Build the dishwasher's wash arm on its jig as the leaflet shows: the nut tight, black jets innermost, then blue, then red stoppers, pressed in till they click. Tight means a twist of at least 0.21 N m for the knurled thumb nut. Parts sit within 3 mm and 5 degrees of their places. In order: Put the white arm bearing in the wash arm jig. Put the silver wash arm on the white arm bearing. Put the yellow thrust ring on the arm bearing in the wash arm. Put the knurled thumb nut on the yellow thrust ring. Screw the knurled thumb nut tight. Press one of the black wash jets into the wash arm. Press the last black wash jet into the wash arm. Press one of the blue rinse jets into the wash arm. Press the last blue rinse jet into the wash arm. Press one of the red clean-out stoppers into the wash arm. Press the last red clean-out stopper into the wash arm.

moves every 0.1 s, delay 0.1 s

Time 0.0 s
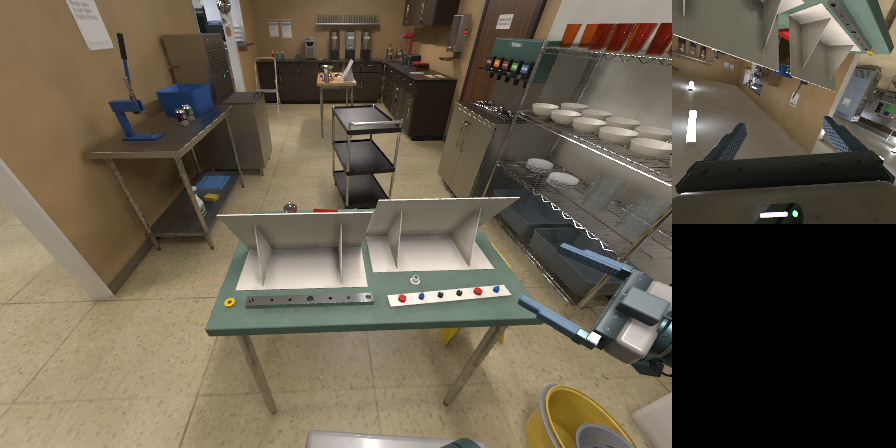C538 R581582319442507581426538444110e554532228

hold
R500498500
R500493500e500493500
R500485500e501485500
R500478500e500478500
R500473500e497477500
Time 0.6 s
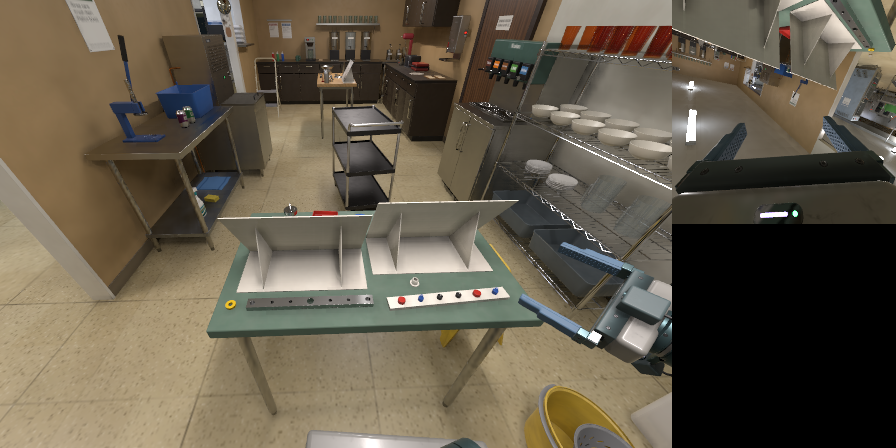C538 R581582319442507581426538444110e553533228

R500473500e497477500
R500476500e499478500
R500478500e500478500
R500478500e500478500
R500478500e501478500
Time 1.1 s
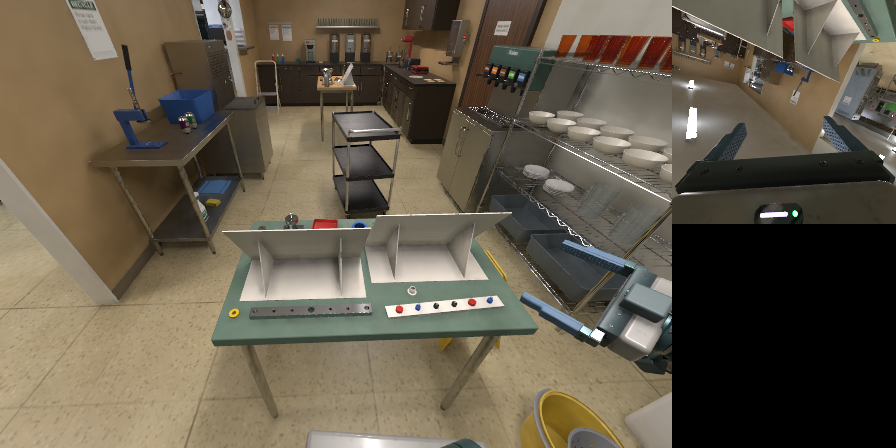C538 R581580319442507581426538444110e552533228

R500478500e501478500
R500478500e500478500
R500478500e500478500
R500479500e501478500
R500481500e502478500
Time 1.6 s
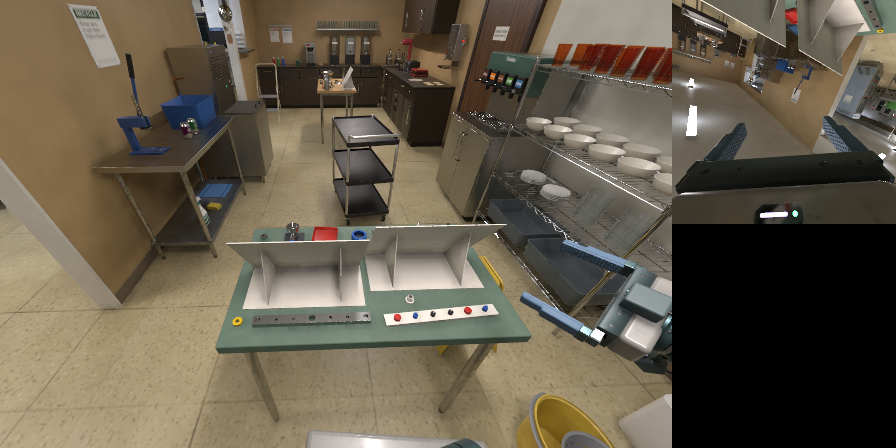C538 R581580319442507581426538444110e553533228

R500486500e504481500
Re503489500
hold
hold
hold
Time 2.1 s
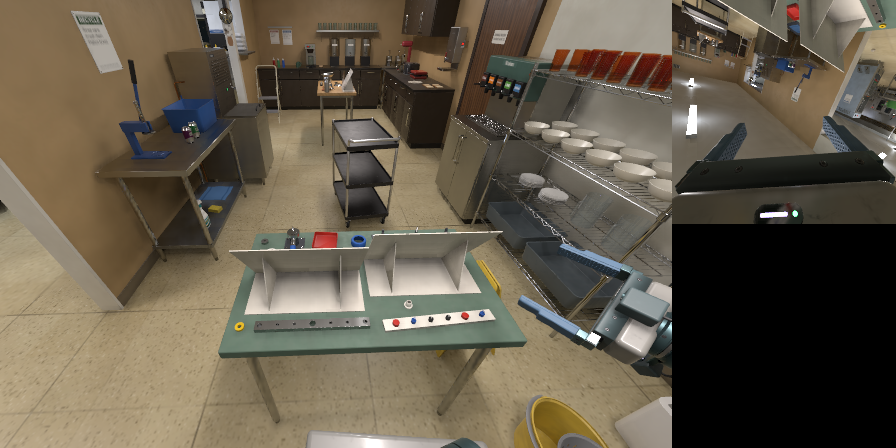C538 R581582319442507581426538444110e554532228

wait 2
R499500501500500499500
R498502503499499496500
R496504506497497491500
R494506510496495486500
R492508513495494482500
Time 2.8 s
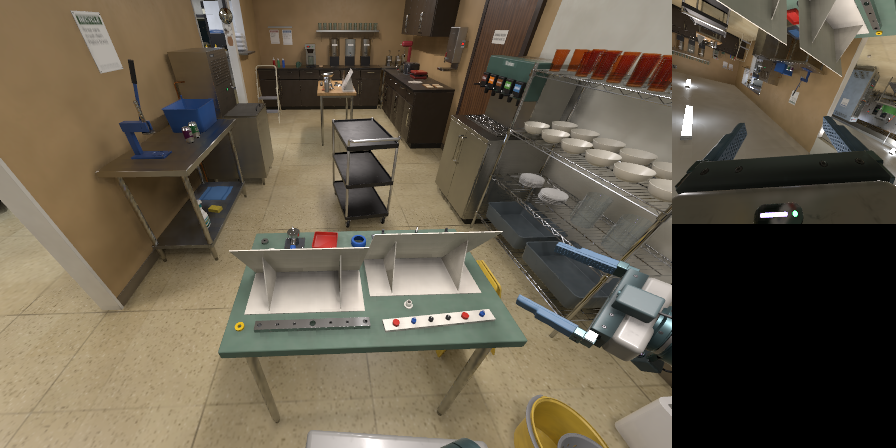C538 R580583320441512580430541442110e553532230

R492511516494492478500
R493514518493491474500
R494516522493488470500e487492525
R496517524493486468500e485492530
R497519527492484466500e485492534
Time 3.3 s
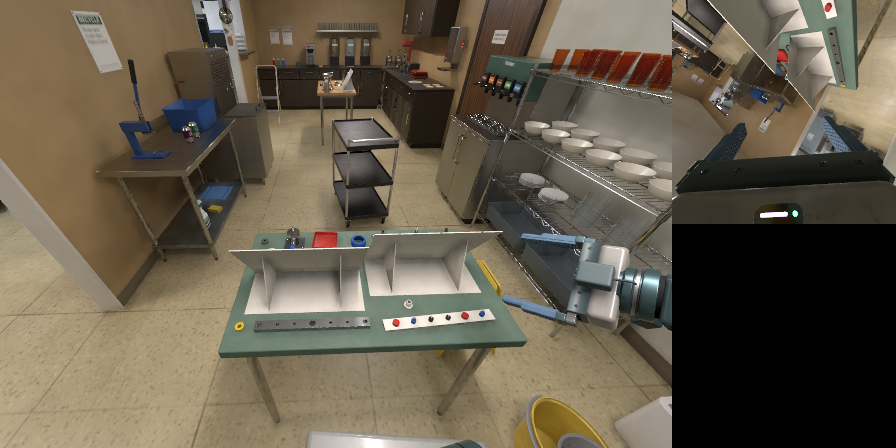C538 R577589328441544568459557428110e547528239

R499519530493482465500e486494534
R501519533494479464500e488496536
R501518536495477465500e490498537
R501517540496476466500e492499537
R501515543497475468500
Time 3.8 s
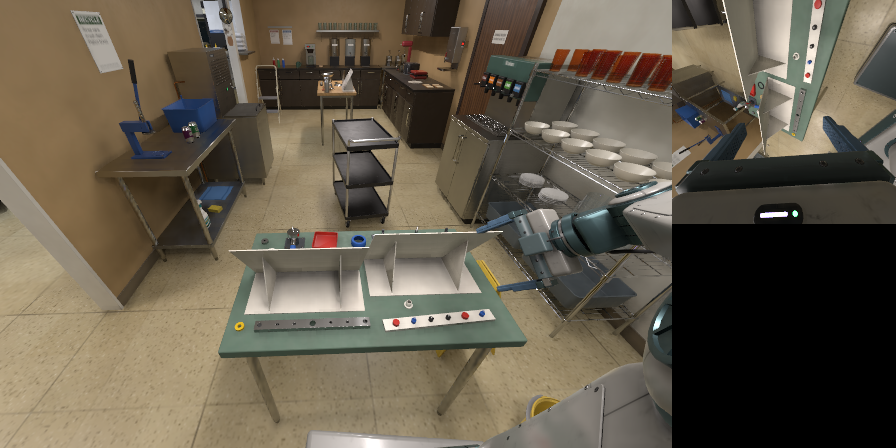C538 R577598344462582543521553418110e541526257

R499514545498473471500
R495513547500473474500e499504535
R492512548501474476500e501505532
R491510546502475479500e503506529
R489508544503476482500e503506527
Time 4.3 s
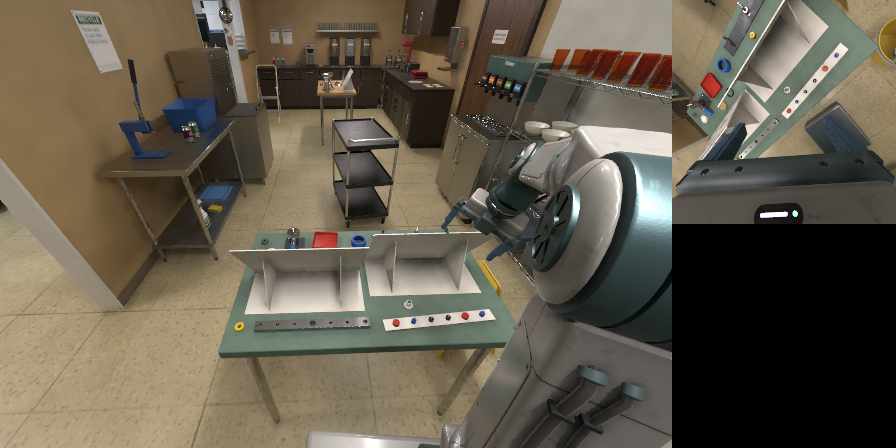C538 R577605366491596528576525439110e540527275

R488507541503478485500e504506523
R487506536503481488500e505506520
R487504531503484491500e505506517
R489503525503487493500e503504512
R492502518503491495500e502503508
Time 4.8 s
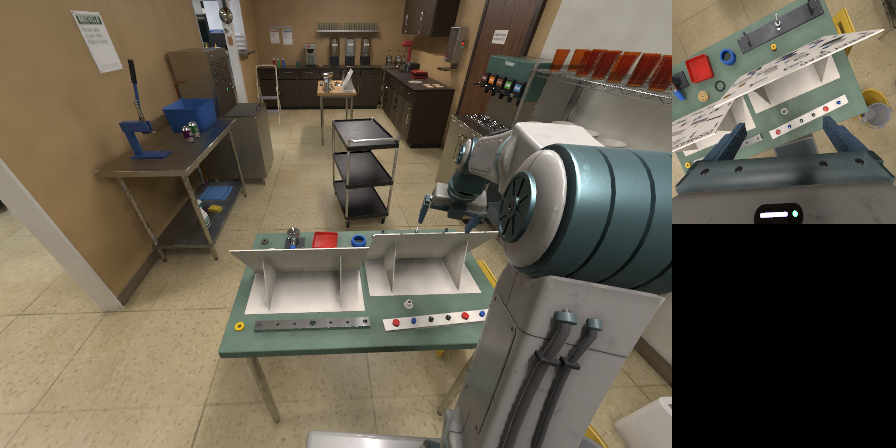C538 R571609386504595531596505472110e543530287

R494501511502494497500e502502505
R497500505
hold
R500500500
hold
hold
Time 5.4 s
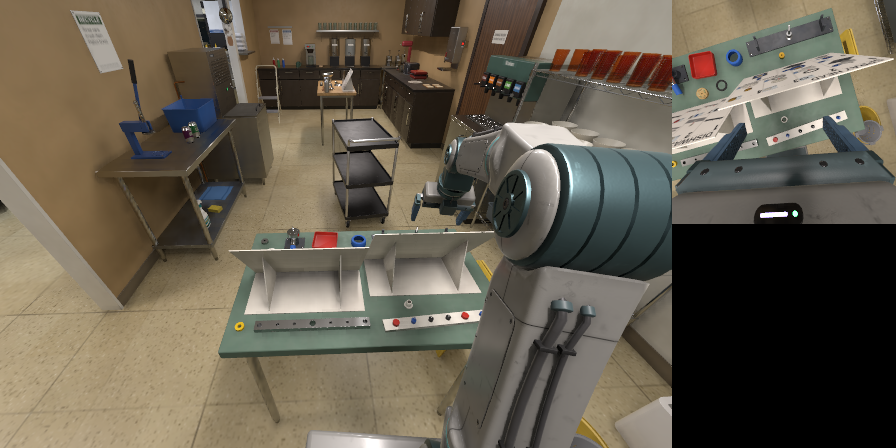C538 R569609392506594534598500482110e543531290

R499508500
R498519499
R496536499
R494548499
R492557498
R492559498501500500460
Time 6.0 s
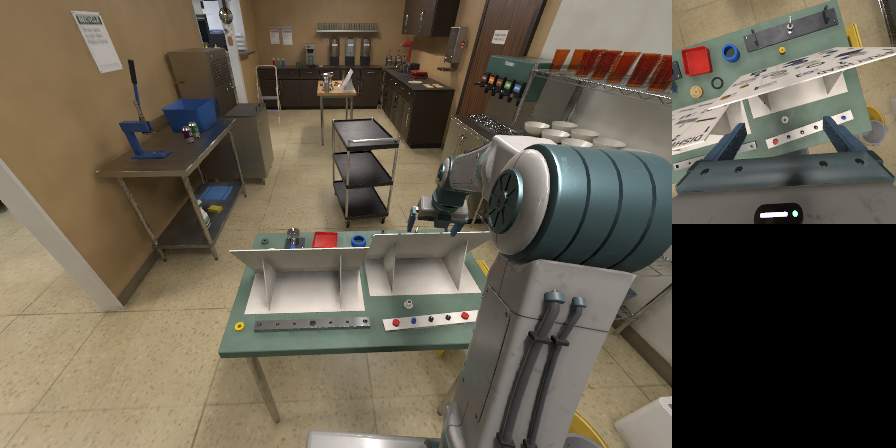C538 R567622392506594534598500482110e544532294

R492560498501500500460
R493559498500500500460
R493559498500500500462
R493559498
R492560498
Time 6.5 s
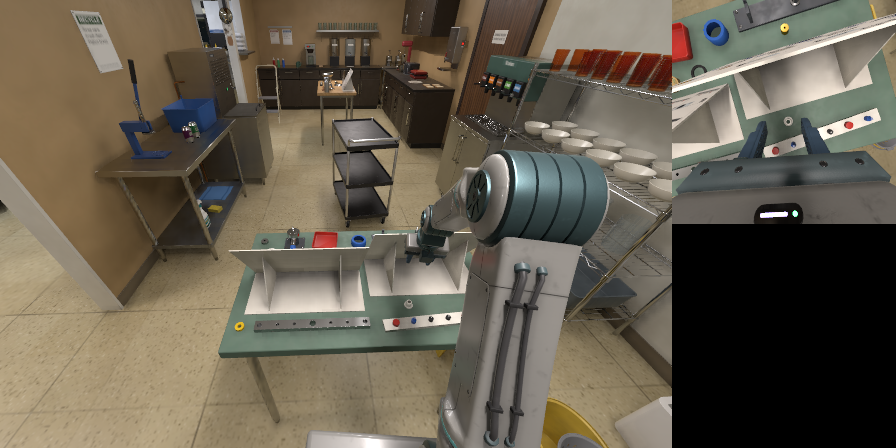C538 R563652391506594534598500482034e546539306

R492559498
R493557498
R495552498
R496540499
R497527499
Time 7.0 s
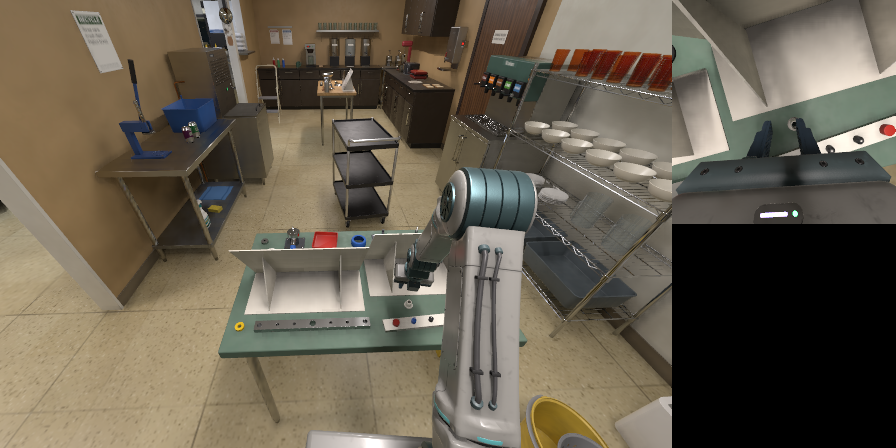C538 R560681390506594534598500482034e547552324

R499514500
R500508499
R501504500
R500503500
hold
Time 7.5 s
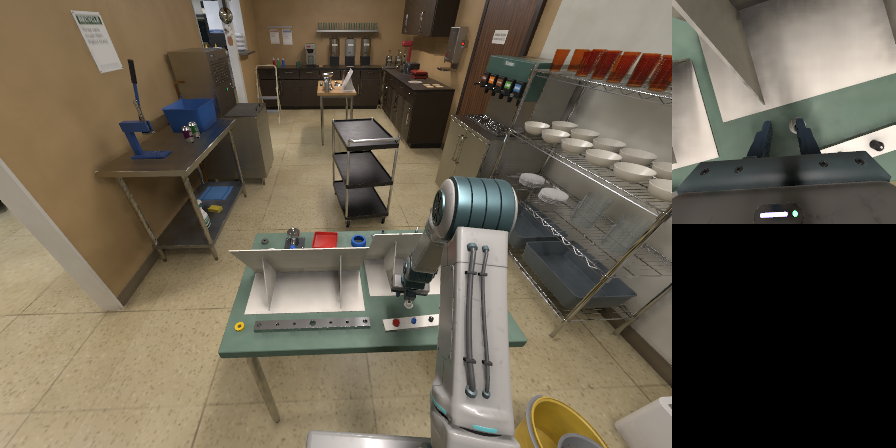C538 R559690390506594534598500482034e548557329

hold
R500500500
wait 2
R506503497
R512508495
R515514494
R512518496
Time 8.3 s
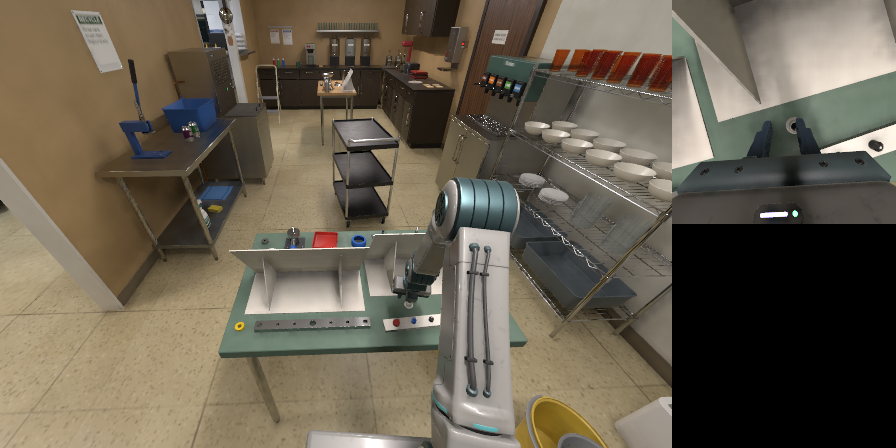C538 R561691389506594534598500482034e550558329

R506516497
R502512499
hold
R500502500
hold
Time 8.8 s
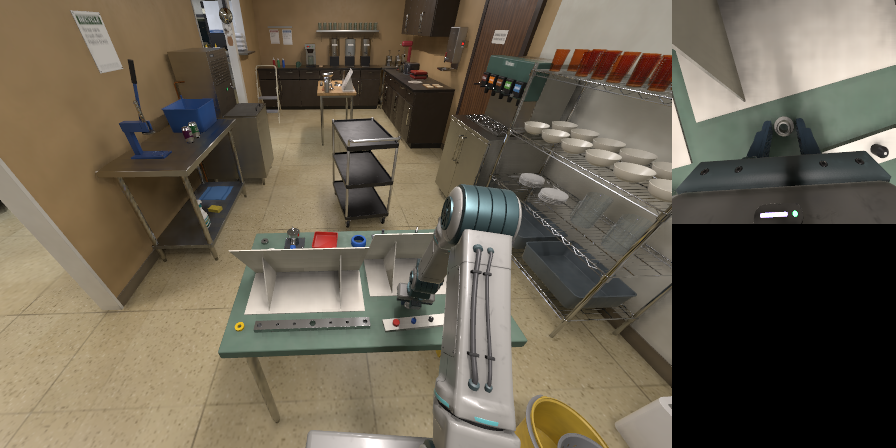C538 R564698388506594534598500482034e554563332

R500500500500501500466
R500500500
R500500500500500500500
hold
hold
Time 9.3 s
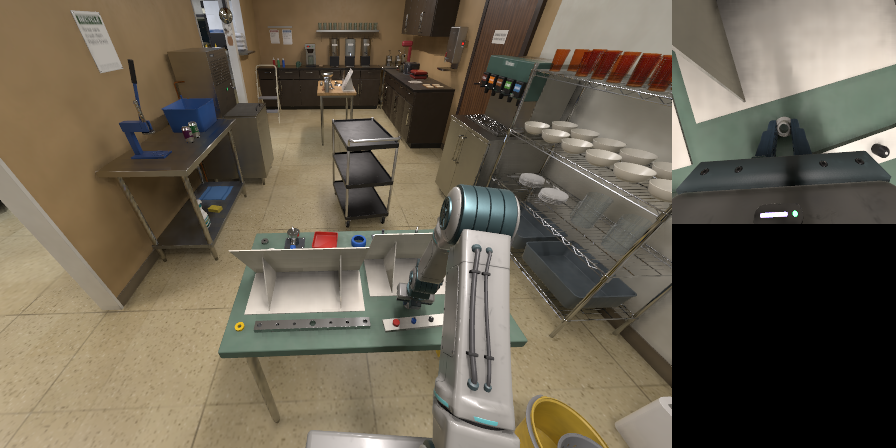C538 R564698388506594534598500482019e553563332

hold
R500492500
R501483500
R502467499500501500500
R503456498
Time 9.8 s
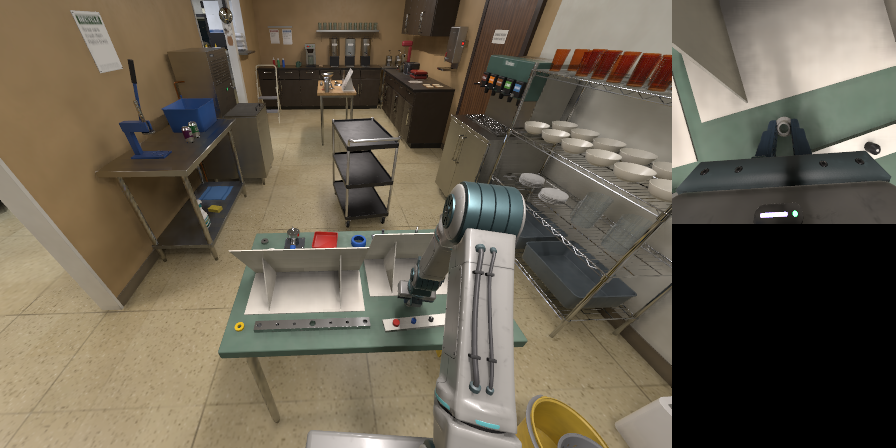C538 R565694388506594534598500482019e553561330

R504447498500501500500
R504445498500501500500
R504445499500502500500
R505445498
R505444499500502500500
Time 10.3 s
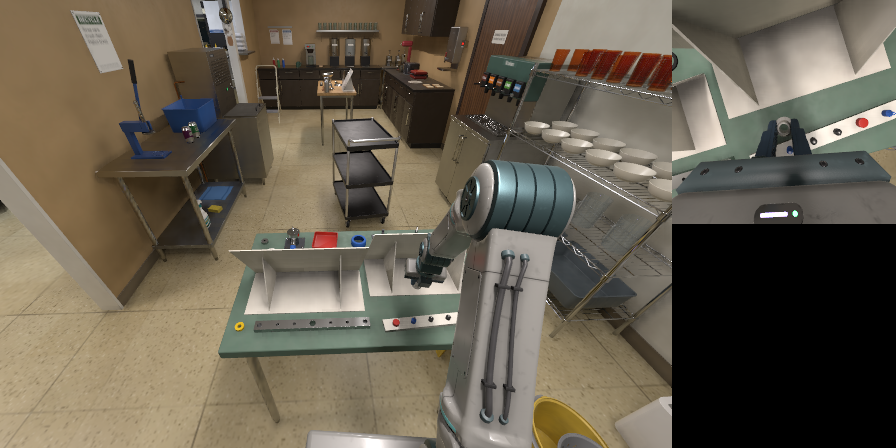C538 R566667387507594534598500479019e550545315

R505444499500502500500
R505444499499502500500
R505445498
R505445498500502500500
R505446498
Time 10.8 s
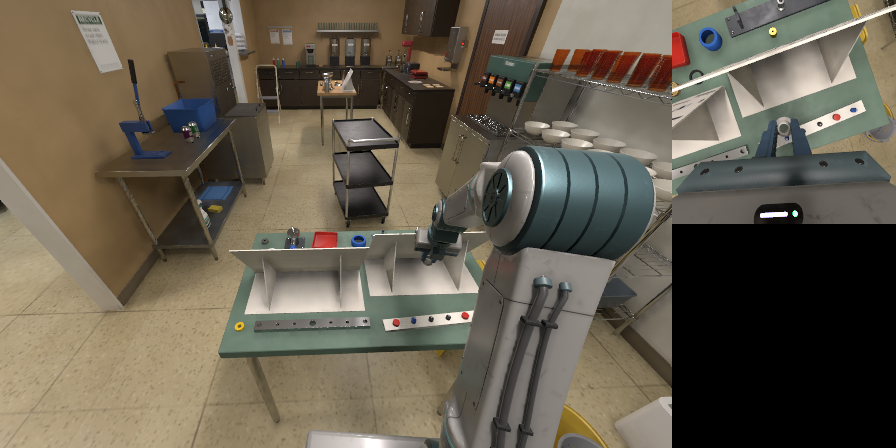C538 R569639386508594534597500476019e546534298

R504452499500502500500
R504461499
R503478500
R502490500
hold
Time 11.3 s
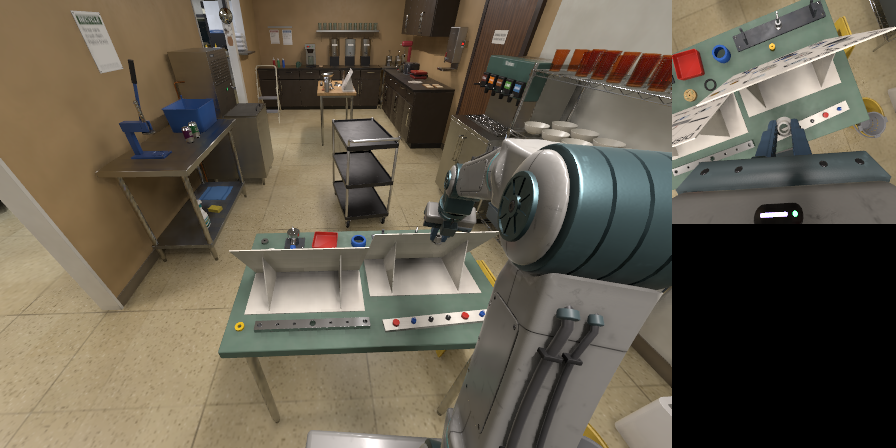C538 R571620385509594534597500474019e543530288

hold
hold
B503500501
B513500503
B528500506
B542500509
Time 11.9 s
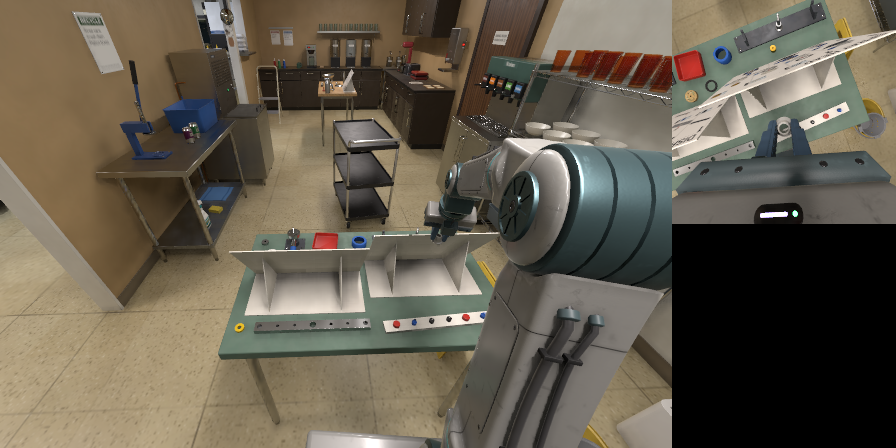C538 R571619386509594534597500474019e543530287

B554501512
B562501515
B566501515
B565501513
B562501513
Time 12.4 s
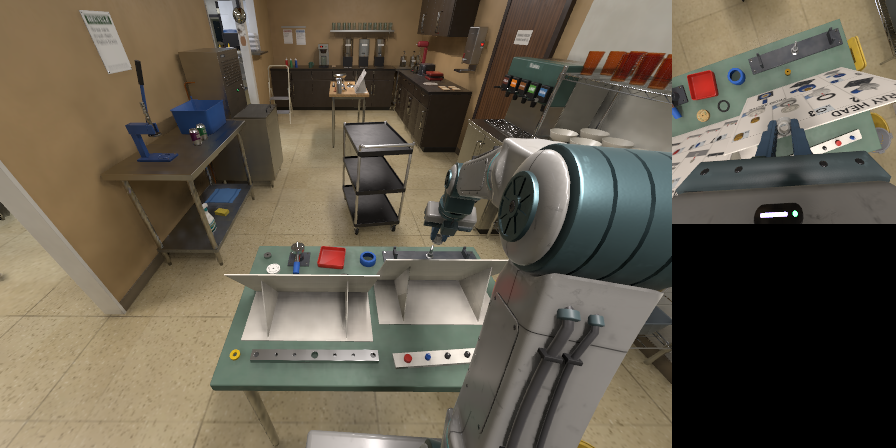C538 R571620385509594534597500474019e543530284

B554501512
B544500509
B530500506
B515500503
hold
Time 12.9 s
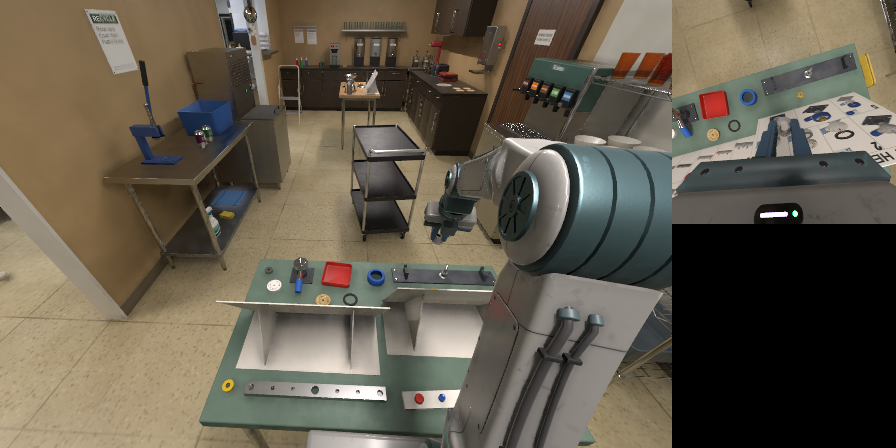C538 R571620385509594533597500474019e543530286

hold
hold
hold
hold
hold
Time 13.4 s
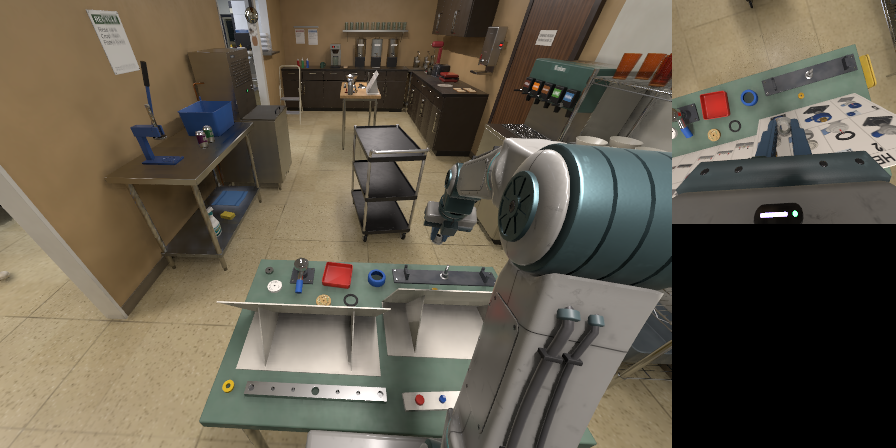C538 R571620385509594534597500474019e543530287

hold
hold
R504505504
R509512508
R518523516
R525531522
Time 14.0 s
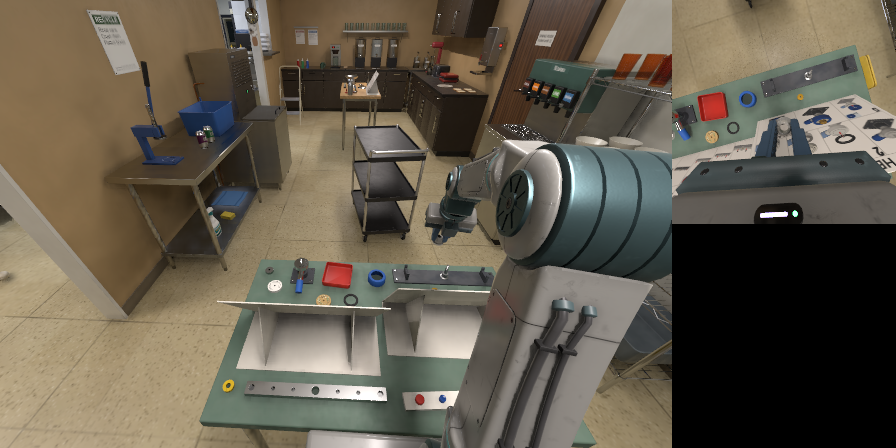C538 R573623387509594534597500474019e544531290

R529537526
R530539528
R531539528
R531538528
R531538528501500500500
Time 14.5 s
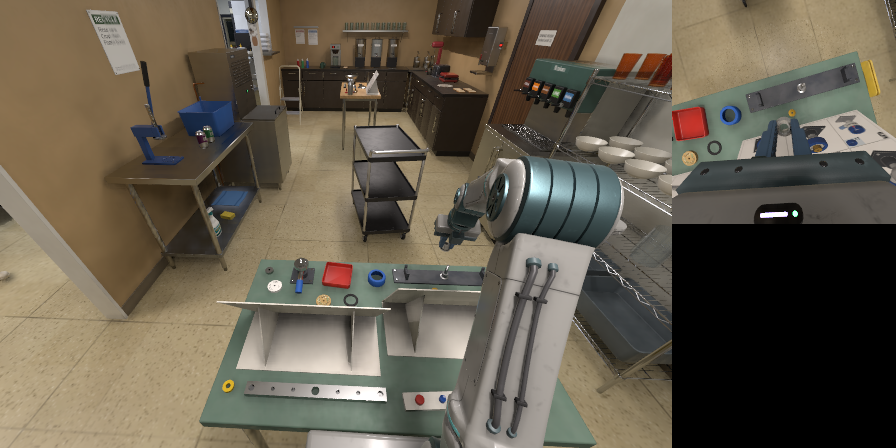C538 R588642400509594533597500474019e554541308

R530539528
R530539527
R529539527
R525538523
R519535518
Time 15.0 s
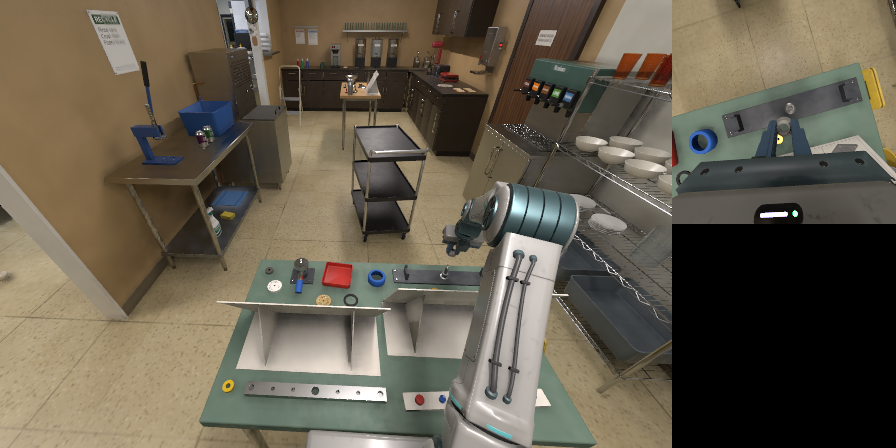C538 R603661413509594533597500474019e566559324

R512527511
R506518505
R501511501
R500506500
R499503500
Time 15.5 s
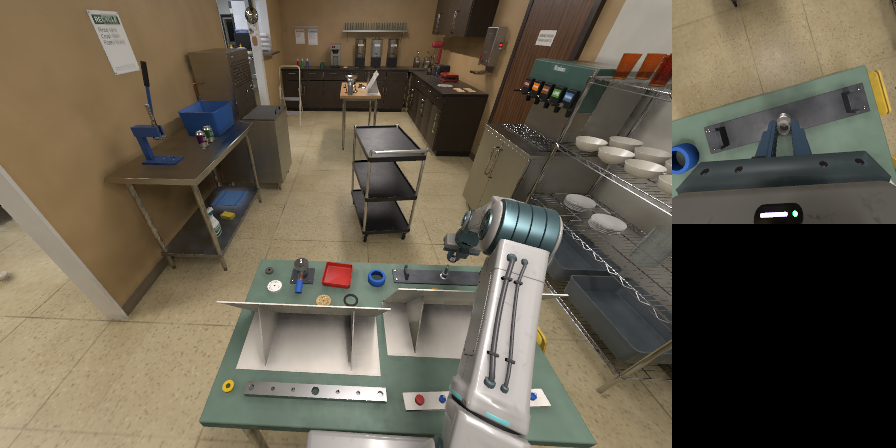C538 R608672417509594534597500474019e571570330

R500502500
hold
hold
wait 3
R499507502
R498514503
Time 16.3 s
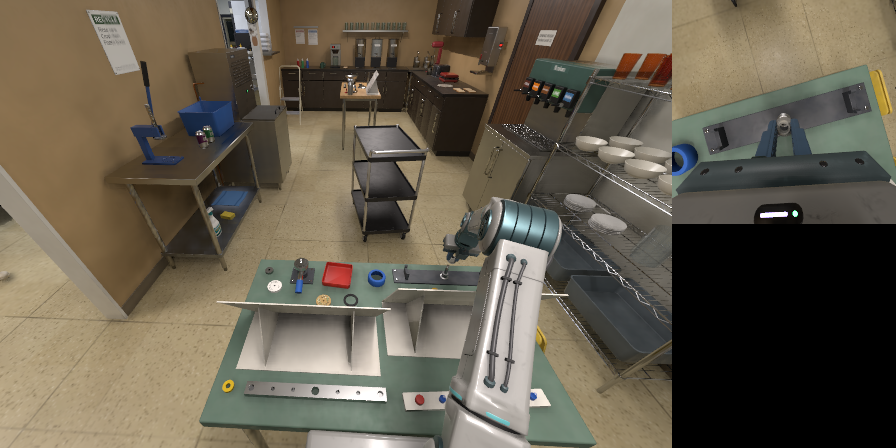C538 R608673417509594534597500474019e571570331

R498519503
R500518502
R500519500
R500521499
R500522499
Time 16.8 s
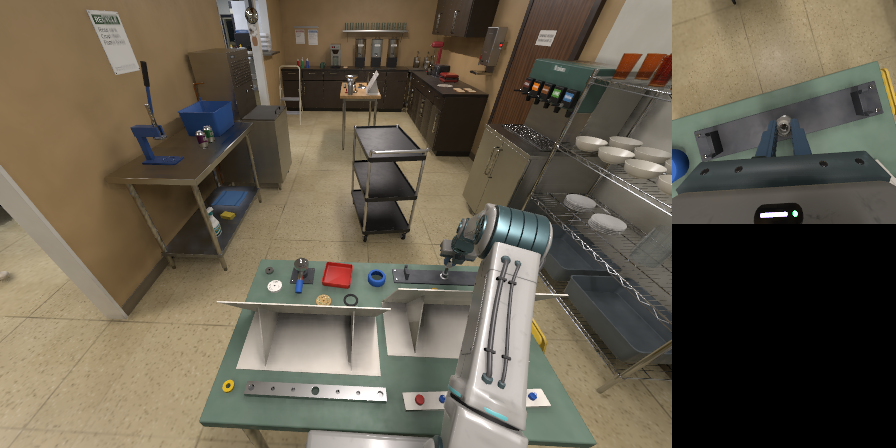C538 R607681419509594534597500475019e572575334

R500521500
R501520499
R501515500
R501506500
hold
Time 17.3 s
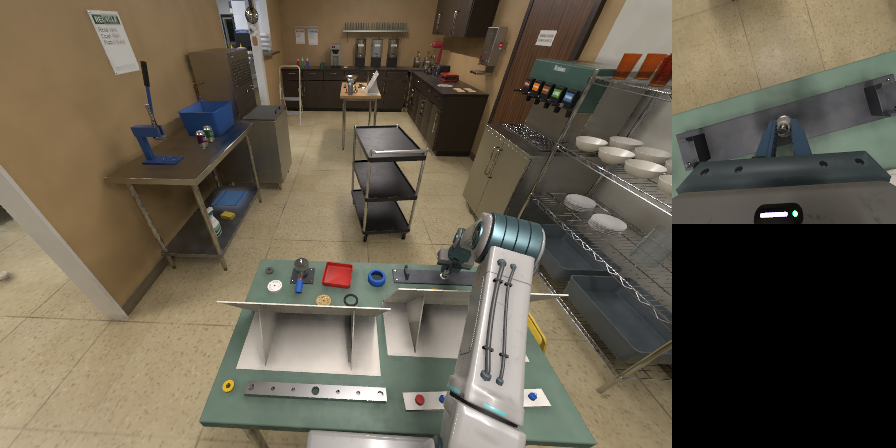C538 R607691418509594534597500475019e574581336

R501504500
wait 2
R501503500
R501502500499500500515
R501502500499500500513
hold
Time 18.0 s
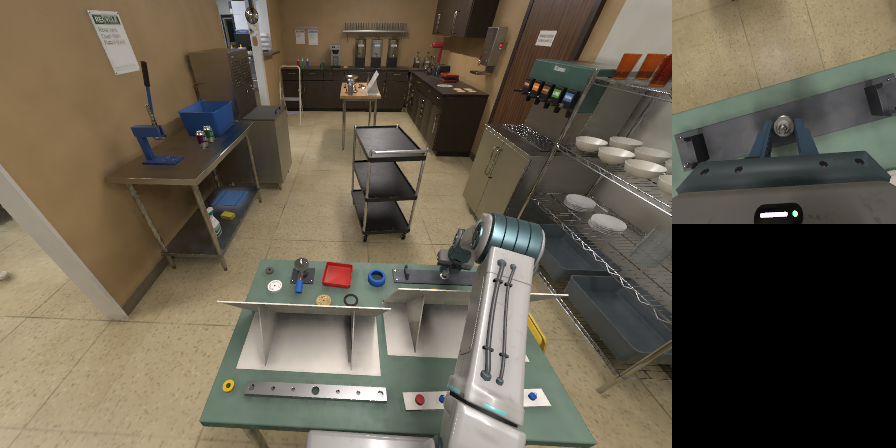C538 R607691418509594534597500475033e574581336

hold
R499497500
R499491500
R498481498500499500500
R493466493500497500500
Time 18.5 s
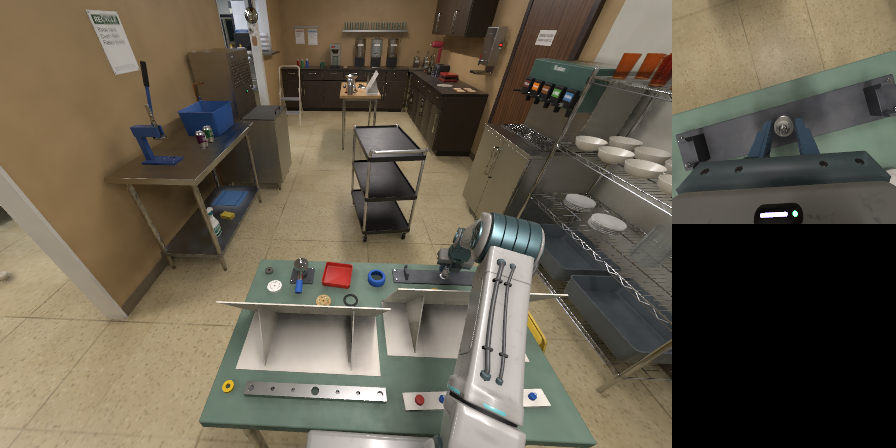C538 R607689418509594534597500475032e573580336

R486455487499495499500
R477450483498492497500
R469453479496489496500
R462459477495486496500
R458465475495485496500
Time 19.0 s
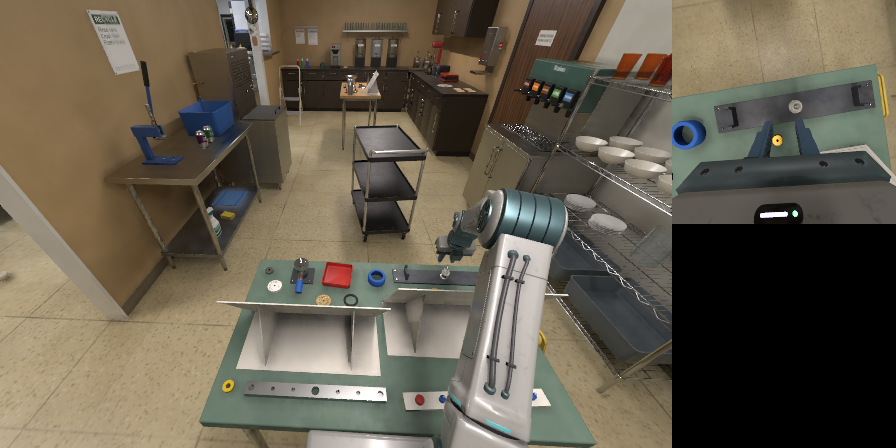C538 R597667411508594532599495487032e567563327

R455469473495483496500
R452472472495483496500
R452475472495482496500
R451477472495483496500
R451478471495483497500
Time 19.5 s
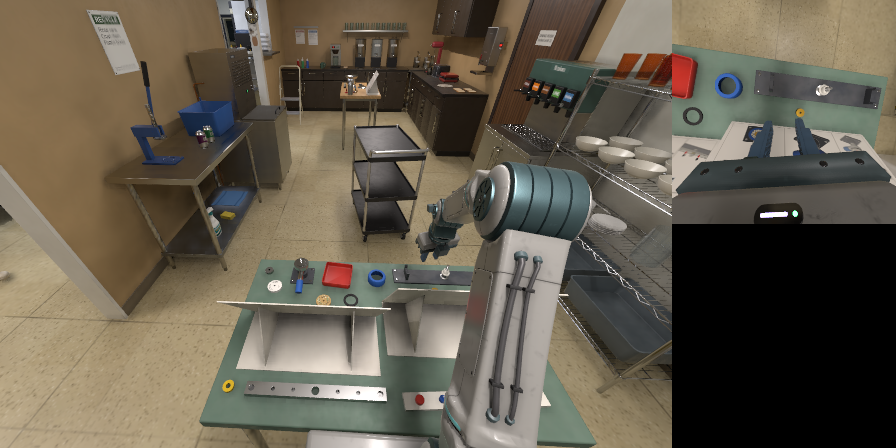C538 R574653398507596526598489517032e554546314

R450479470495483497500
R451479470495484497500
R450479471496484497514
R451479470496485498500
R451480469496485498500
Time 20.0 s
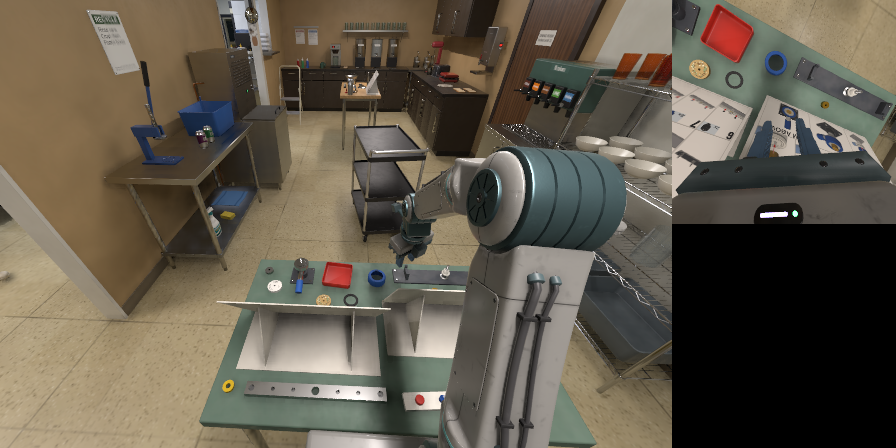C538 R549642384505598521589486544046e543536300

R452480469496486498500
R451481469496486498500
R452482468496486498500
R452483467496485498500
R452484466496485499500
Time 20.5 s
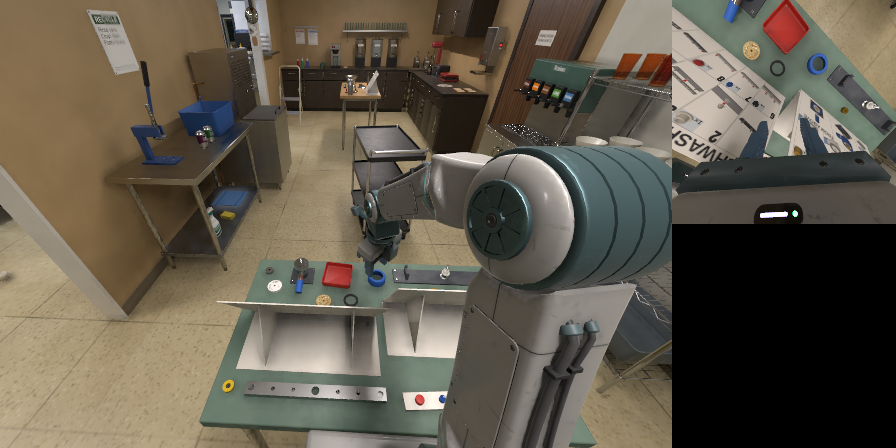C538 R524632369504599516574486566046e536529286

R452485465496486499500
R454487463496486499500
R454489462496485499500
R455492460496485500500
R456495458496485500500
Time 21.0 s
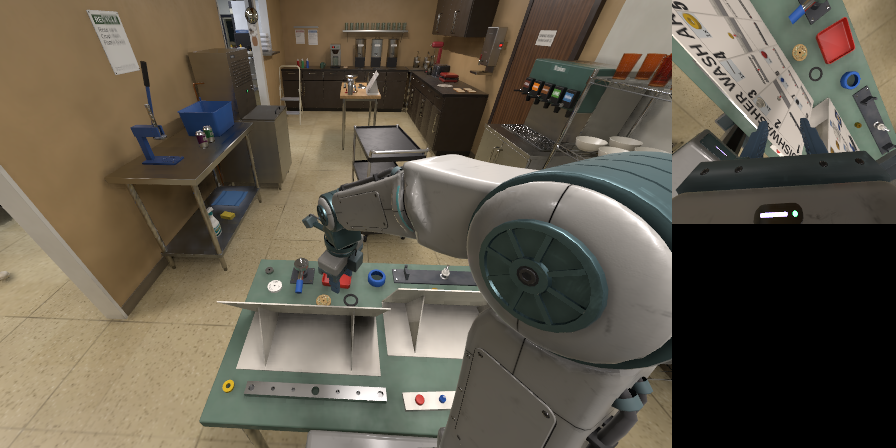C538 R500625351503599510555490583046e531527275

R460500455496484500500
R463506453496484500500
R469515452496484500500
R475524453497485500500
R483536458497486500500
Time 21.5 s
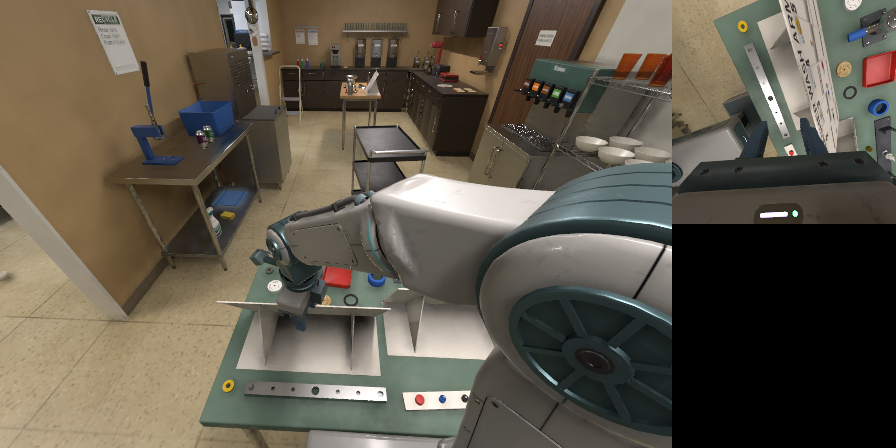C538 R480628329501600505530495595046e529526267

R490544464497488500500
R497552473497490501500
R501555482498492501500
R505558490499494501500
R507558497499495501500
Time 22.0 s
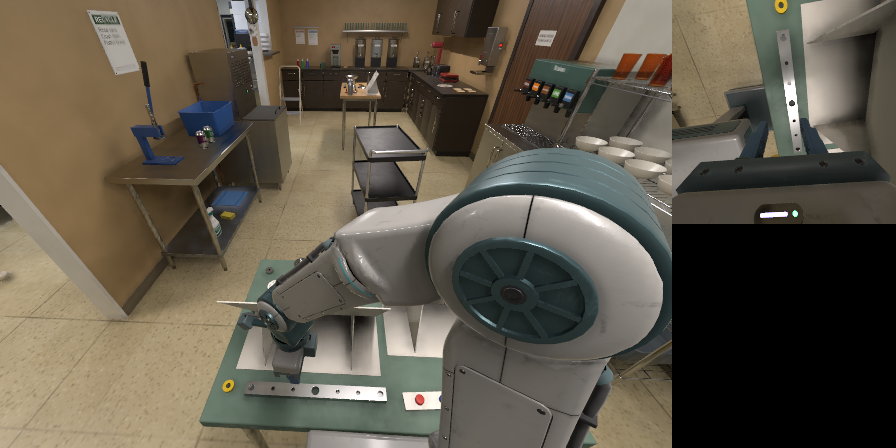C538 R477653314501600501512499599046e524528277

R508559503499497500500
R509558508499498500500
R509555510500498500500
R509549512
R508538510
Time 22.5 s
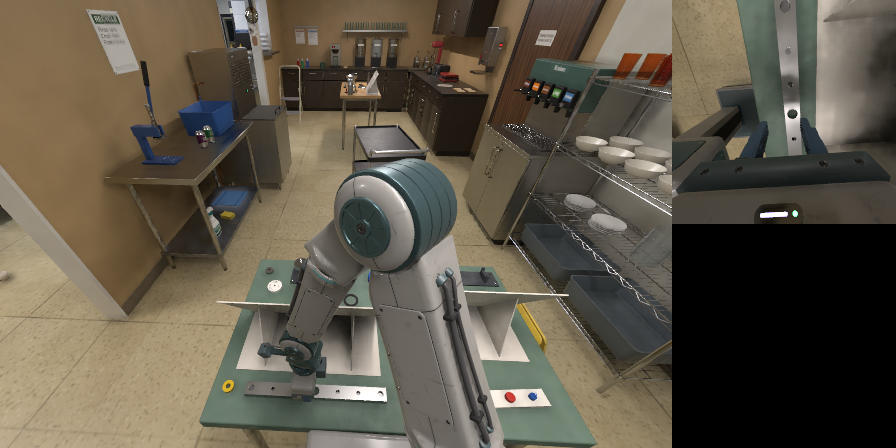C538 R481682317500600500507500600046e511539302

R505526508
R503514505
R501508503
R500504501
R500502500
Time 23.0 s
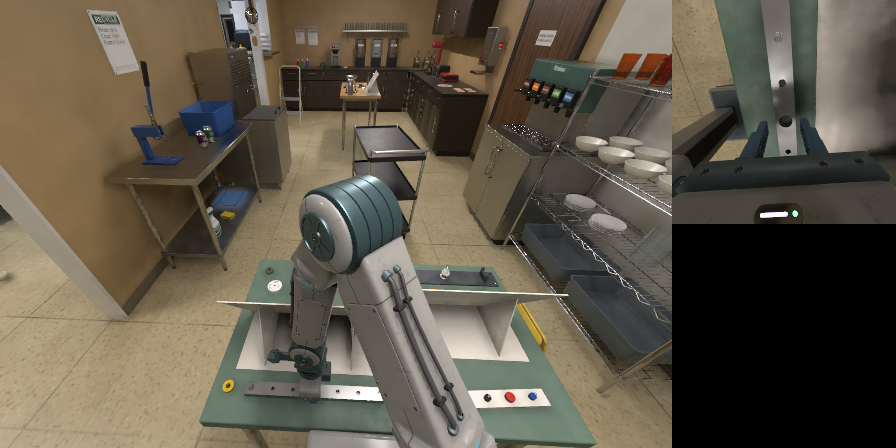C538 R483692320500600500506500600046e500548309

R500501500
hold
hold
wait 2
R501505501
R502510501
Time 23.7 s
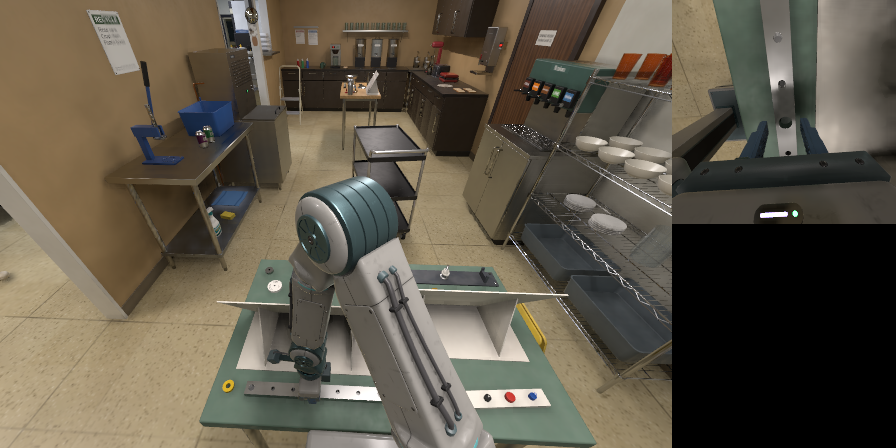C538 R483693320500600500507500600046e499548309

R502515501
R502515501
R501513500
R501509500
hold
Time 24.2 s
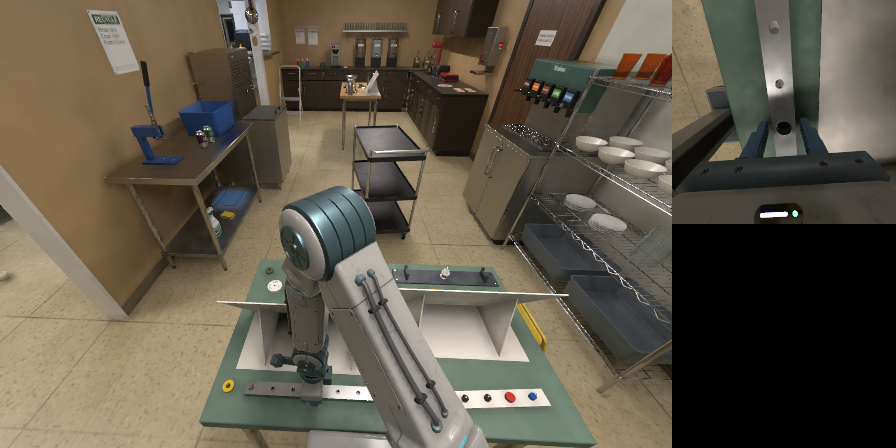C538 R484699320501600500506500600046e493553311

hold
R500500500
R500500500500501500460
R500500500500501500460
R500500500500500500462
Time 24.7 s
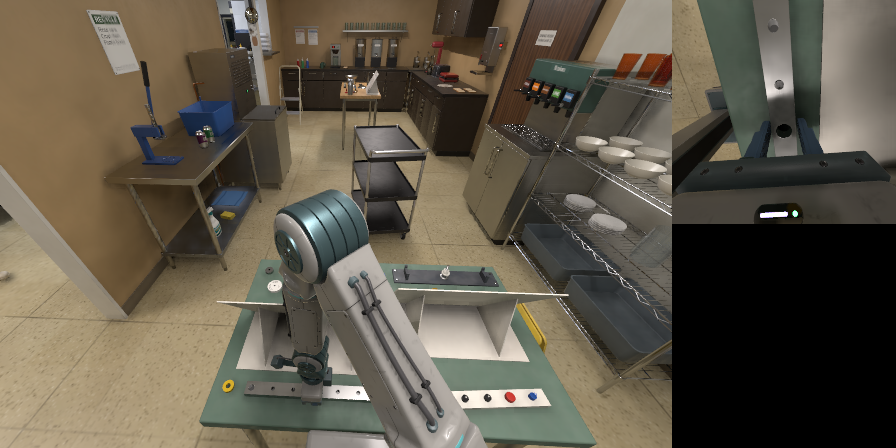C538 R484700320500600500507500600032e491554311

hold
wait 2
R499490499
R498479497
R497464495
R496453493
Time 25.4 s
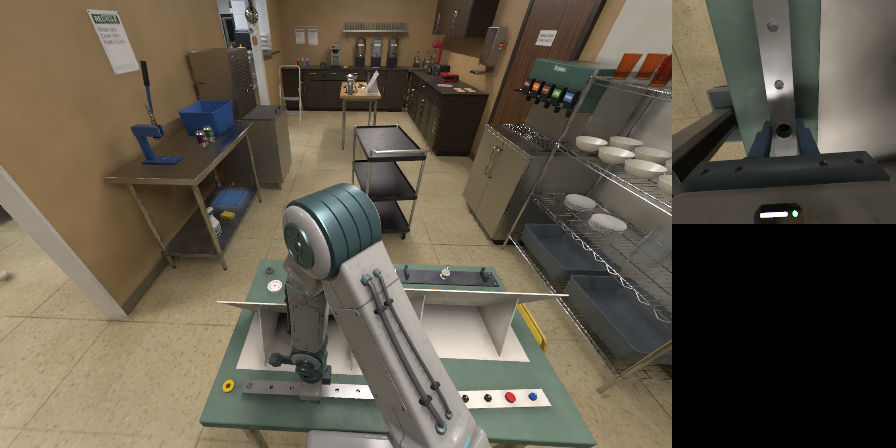C538 R483695319501600500507500600032e495551310

R495445494
R496441494
R497440497
R497440499
R498441503
